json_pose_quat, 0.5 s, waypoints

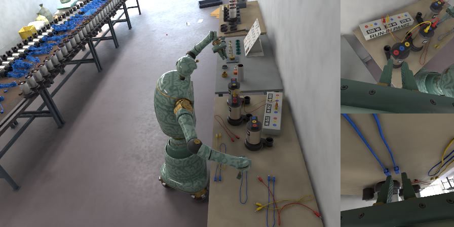R 442 -483 48, 13 69 -71, -98 19 0, 20. L 450 338 387, 37 -59 -72, -84 -54 1, 19. Base. Camera 231 -1660 1428, -13 78 -61, 99 3 -17
{"right": {"position": [0.442, -0.483, 0.048], "rotation": [0.292, -0.590, 0.712, 0.244], "gripper": 0.020}, "left": {"position": [0.450, 0.338, 0.387], "rotation": [0.183, 0.813, -0.444, 0.329], "gripper": 0.019}, "base": [0.000, 0.000, 0.000]}

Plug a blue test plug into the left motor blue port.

{"right": {"position": [0.451, -0.443, 0.013], "rotation": [0.355, -0.561, 0.689, 0.291]}, "base": [0.000, 0.000, -0.001]}
